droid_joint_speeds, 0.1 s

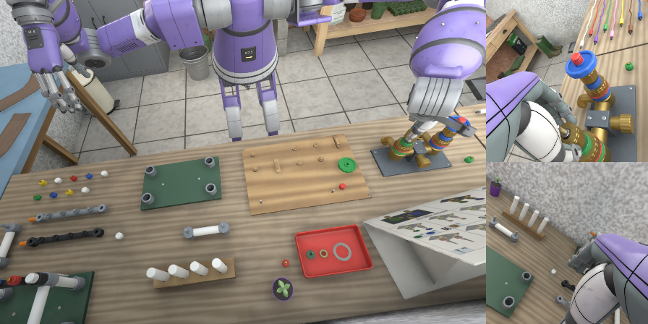R joints 4 70 78 124 91 -111 15, 295 -437 317, 0 0 -100, 100 0 0, 96, tips 15 -12 123, 21 106 124, 4 106 125, -13 107 122. L joints 138 52 -128 93 91 -105 160, 458 387 129, 0 0 -100, 57 -82 0, 24, tips 15 -27 124, 24 -65 126, 6 -67 125, -10 -43 56. Torso joints 441. Base. Camera 792 -78 663, -53 -1 -85, 14 99 -9

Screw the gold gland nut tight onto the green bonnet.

[0.00, 0.00, 0.00, 0.00, 0.00, 0.00, 0.00, 0.00, 0.000, 0.000, 0.000, 0.000, 0.000, 0.000, 0.000, 0.000, 0.000, 0.000, 0.000, 0.000, 0.24, 0.49, -0.09, 0.94, -1.10, 0.41, -1.32, 0.90, 0.000, 0.000, 0.000, 0.000, 0.000, 0.000, 0.000, 0.000, 0.000, 0.000, 0.000, 0.000, -0.001, 0.000, 0.000, 0.00]
